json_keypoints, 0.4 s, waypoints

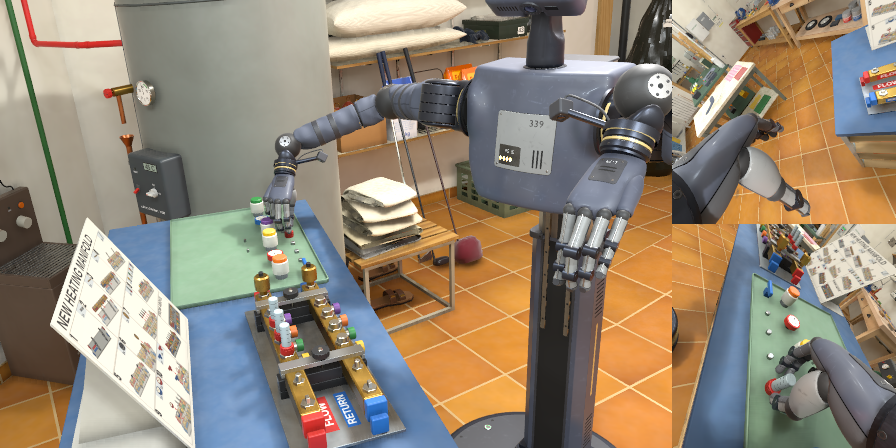R 215 -639 37, 4 2 -100, 86 51 5, 28, tips 15 25 125, 24 68 126, 6 69 125, -10 40 66, -22 39 60. L 500 300 307, 0 0 -100, -100 0 0, 96, tips 15 12 123, 21 -106 124, 4 -106 125, -13 -107 122, -28 -104 102. Base. Camera 1231 609 682, -64 -67 -38, -70 71 -8
{"right": {"points": [209.9, -642.2, 156.9, 194.1, -651.7, 35.9, 235.3, -627.0, 38.1], "thumb": [14.9, 25.4, 124.6], "index": [24.2, 68.4, 125.9], "middle": [5.8, 68.6, 125.2], "ring": [-9.7, 39.8, 65.8], "little": [-21.7, 38.7, 59.5]}, "left": {"points": [500.1, 299.6, 427.2, 442.1, 299.6, 307.1, 558.1, 299.7, 307.2], "thumb": [15.1, 12.0, 123.1], "index": [21.1, -105.7, 124.2], "middle": [4.0, -106.2, 125.3], "ring": [-12.5, -106.9, 121.5], "little": [-28.1, -104.4, 102.2]}, "base": [0.0, 0.0, 0.000]}

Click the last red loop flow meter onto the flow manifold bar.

{"right": {"points": [210.7, -641.5, 153.9, 197.6, -649.6, 33.2, 232.6, -629.2, 34.8], "thumb": [14.9, 31.4, 124.6], "index": [24.2, 61.4, 125.9], "middle": [5.8, 63.6, 125.2], "little": [-21.5, 38.6, 59.5]}, "left": {"points": [500.0, 299.7, 427.0, 442.1, 299.6, 307.0, 558.1, 299.7, 307.1]}, "base": [-0.1, 0.0, 0.000]}
